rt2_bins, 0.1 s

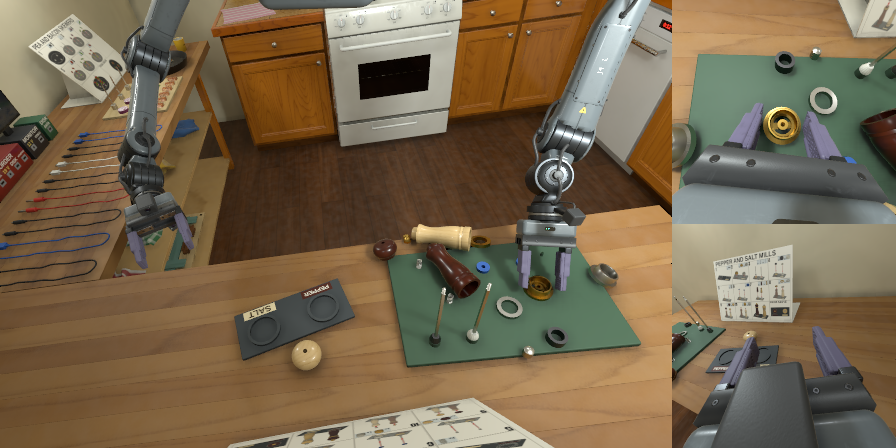R 580 -171 186, 70 69 -18, 70 -71 0, 78. L 392 529 40, 70 9 -71, 13 -99 0, 57. Base. Camera 898 328 686, -64 -28 -71, -29 95 -11

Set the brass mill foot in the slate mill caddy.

0 128 128 128 128 128 128 43 128 128 128 128 128 128 209 128 128 128
